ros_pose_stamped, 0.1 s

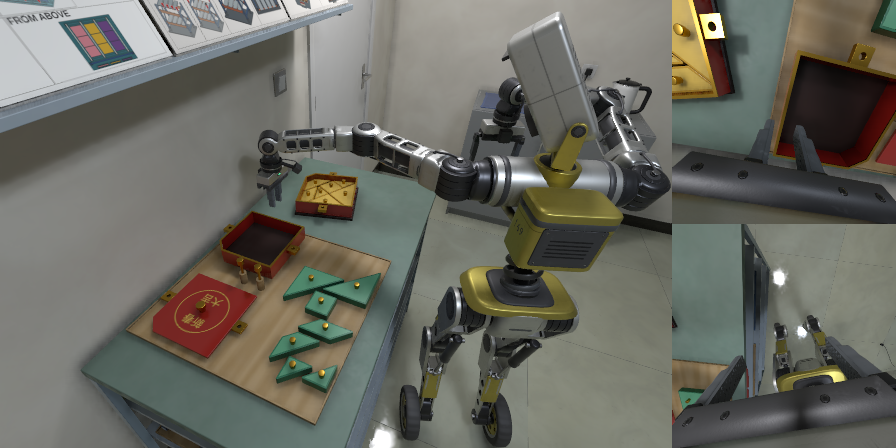R 274 52 1153, 0 0 -100, 0 -100 0, 110. L 233 730 991, 0 0 -100, -93 36 0, 28. Base. Camera -727 479 1664, 78 4 -62, 6 -100 2
right_pose: {position: {x: 0.2744, y: 0.0521, z: 1.1531}, orientation: {x: -1.000, y: 0.000, z: 0.000, w: 0.000}}
right_gripper: {position: 0.1100}
left_pose: {position: {x: 0.2326, y: 0.7300, z: 0.9909}, orientation: {x: 0.566, y: -0.825, z: 0.001, w: 0.001}}
left_gripper: {position: 0.0279}
base: {forward: 0.0000, left: 0.0000, turn_left: 0.000}

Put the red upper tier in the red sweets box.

right_pose: {position: {x: 0.2744, y: 0.0522, z: 1.1531}, orientation: {x: -1.000, y: 0.000, z: 0.000, w: 0.000}}
left_pose: {position: {x: 0.2326, y: 0.7299, z: 0.9849}, orientation: {x: 0.565, y: -0.825, z: 0.001, w: 0.000}}
